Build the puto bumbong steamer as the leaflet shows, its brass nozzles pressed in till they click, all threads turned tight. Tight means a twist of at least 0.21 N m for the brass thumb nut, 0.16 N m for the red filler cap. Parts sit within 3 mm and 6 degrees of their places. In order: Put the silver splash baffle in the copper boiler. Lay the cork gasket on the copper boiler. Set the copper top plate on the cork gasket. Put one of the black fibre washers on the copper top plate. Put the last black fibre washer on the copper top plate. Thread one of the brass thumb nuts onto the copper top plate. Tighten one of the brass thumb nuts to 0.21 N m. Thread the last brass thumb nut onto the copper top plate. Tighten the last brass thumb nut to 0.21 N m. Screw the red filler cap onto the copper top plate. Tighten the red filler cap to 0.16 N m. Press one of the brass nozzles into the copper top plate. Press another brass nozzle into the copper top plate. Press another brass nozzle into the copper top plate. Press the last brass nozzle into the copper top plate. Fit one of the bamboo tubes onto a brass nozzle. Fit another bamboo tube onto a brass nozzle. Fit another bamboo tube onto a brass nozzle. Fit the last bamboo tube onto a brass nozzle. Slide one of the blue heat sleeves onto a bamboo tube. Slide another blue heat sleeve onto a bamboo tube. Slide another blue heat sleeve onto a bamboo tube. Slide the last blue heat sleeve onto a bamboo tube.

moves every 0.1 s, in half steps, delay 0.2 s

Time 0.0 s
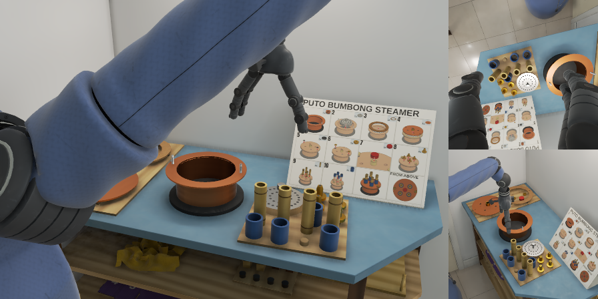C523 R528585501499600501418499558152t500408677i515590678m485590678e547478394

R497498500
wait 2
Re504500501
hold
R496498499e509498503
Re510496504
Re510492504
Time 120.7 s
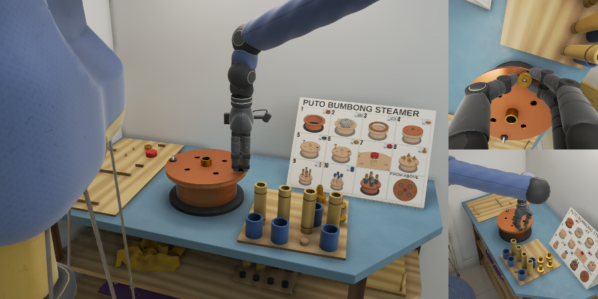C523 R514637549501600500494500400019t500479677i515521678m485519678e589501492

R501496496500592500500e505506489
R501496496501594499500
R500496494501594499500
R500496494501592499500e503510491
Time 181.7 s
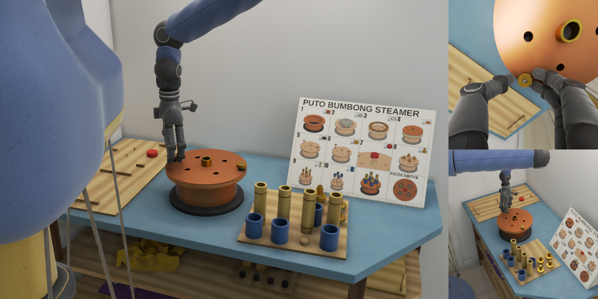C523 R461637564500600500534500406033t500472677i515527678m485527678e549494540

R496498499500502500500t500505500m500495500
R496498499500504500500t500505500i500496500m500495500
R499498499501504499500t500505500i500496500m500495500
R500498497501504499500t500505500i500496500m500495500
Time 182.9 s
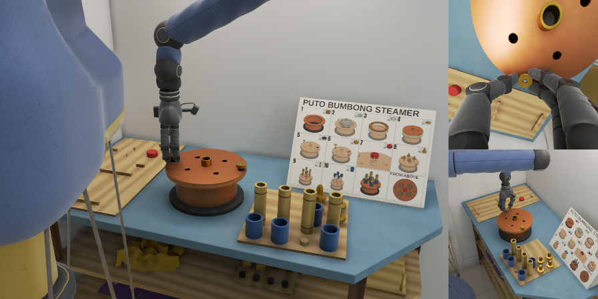C523 R461637564501600500491500400017t500480676i515519677m485520678e550497539

R496496496501590499500i500484493m500472489
R494496500501562499500i500488494m500471488
R493496502501526499500m500470487
hold
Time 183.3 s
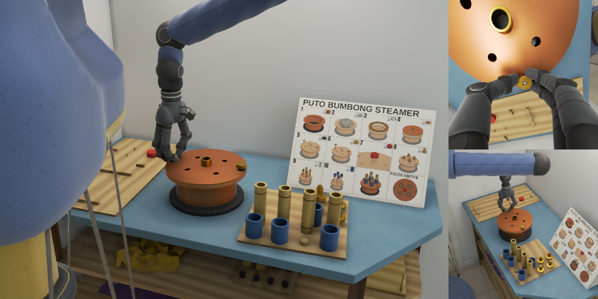C523 R463637563501600500437500422014t500481676i515513676m485523679e552501537

hold
R493496502500528500500e501504499
R494496500500554500500
R493496502501540499500
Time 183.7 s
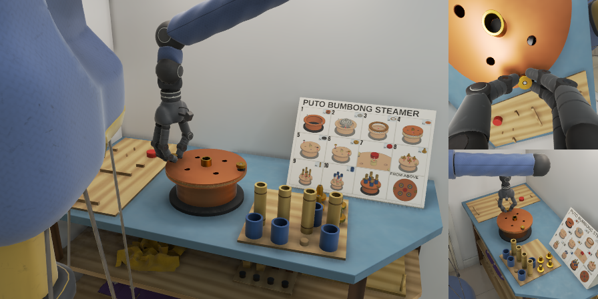C523 R463637563501600500427500432014t500481676i515513676m485523679e553502536

hold
hold
Rt500522490i500491496m500477491
R494494500t500508497i500497499m500492498
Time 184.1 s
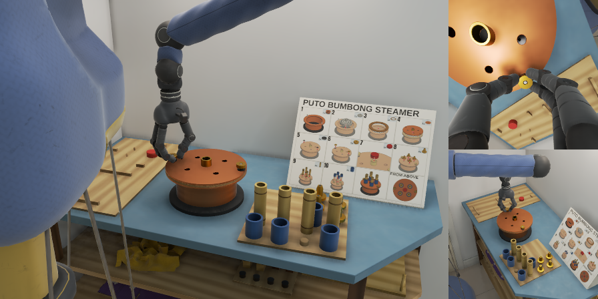C523 R463637563501600500414501450014t500481676i515514676m485523678e553504536

R494492500t500499500i500501500m500501500
R493488502t500498500i500502500m500502500
R493476502t500497500i500503500m500503500
R496464502t500497500i500503500m500504500
R496466502t500488499i500514500m500510499
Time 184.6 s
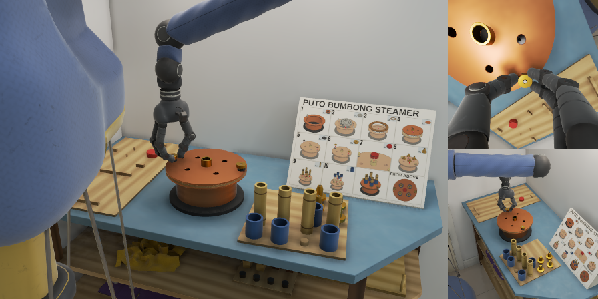C523 R462636563501600500413501450020t500478676i515517677m485525679e553503536

R493478504500496500500t500488500i500515501m500507499
R488488522500486500500e486486512
R478494543500472500500
R463506573499454501500
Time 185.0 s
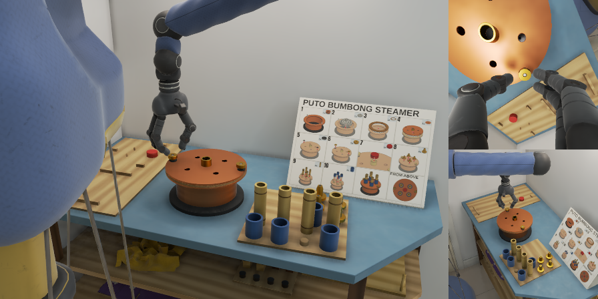C523 R461631565501600500415501448042t500467676i515530677m485533678e553500536

R450518599499440501500
R446526612500432500500e412500557
R443532614501430499500e404500557
R446536612501430501500e405510550
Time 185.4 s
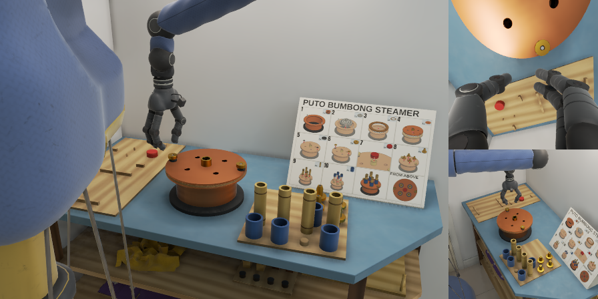C523 R453633583500600499440499420045t500466676i515533678m485533678e543499544

R447540610501430501500e401514546
R449542609503432500500e391518545
R449546606503434500500e384520541
R455546593503444503500
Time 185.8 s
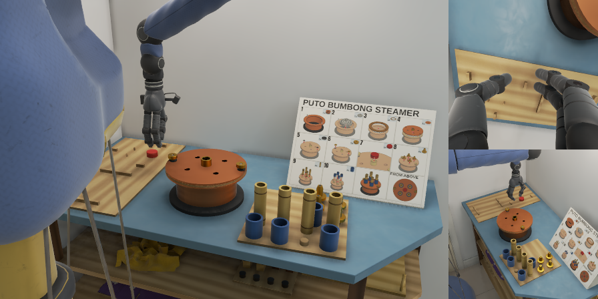C523 R444641605501600498483498402045t500465676i515533678m485533678e521500556

R464542576504454501500
R477536547503470500500
R486526526503482500500
R495514509
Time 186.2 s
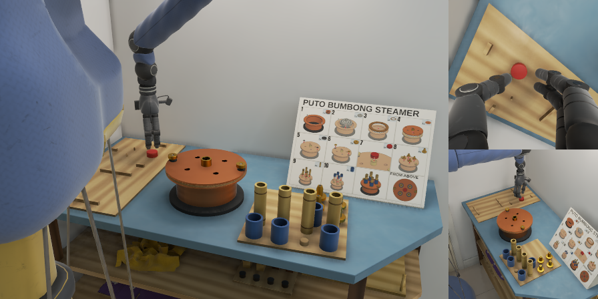C523 R434652626500600499526498403045t500465676i515533678m485533678e498504564

R499504499503498500500
hold
hold
R503502494t500497500i500504500m500503500
